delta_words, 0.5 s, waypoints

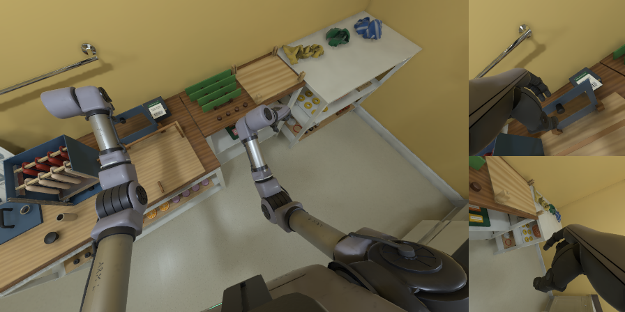R 209 612 400, 47 88 -7, 40 -14 90, 40, tips 15 9 124, 24 84 126, 5 44 74, -11 40 66, -27 38 59. L -505 538 396, -1 100 4, 52 4 -85, 42, tips 15 -18 124, 23 -76 125, 5 -75 125, -11 -40 67, -27 -38 59. Base. Camera 838, 0 93 36, 100 0 0

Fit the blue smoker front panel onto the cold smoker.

R right 0 tipaway 0 open 1t500500500i500500500m500500500r500500500l500501500 L left 9 up 9 away 17 tipleft 1 open 1t500500500i500501500m500500500r500499500l500500500
